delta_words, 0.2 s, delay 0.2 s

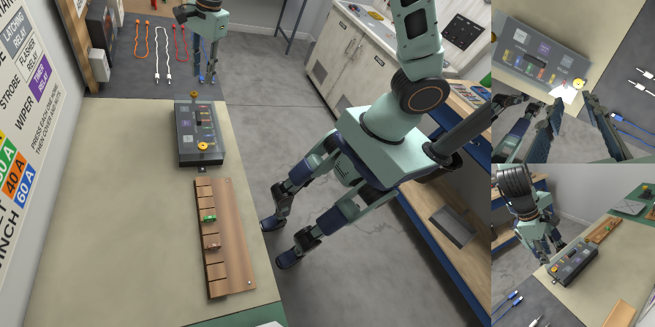R -48 406 666, -1 100 0, -84 0 54, 40. Base. Camera 1445, 17 77 62, 98 -21 0

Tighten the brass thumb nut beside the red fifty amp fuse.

R right 59 up 16 away 14 tipaway 0 B500500500
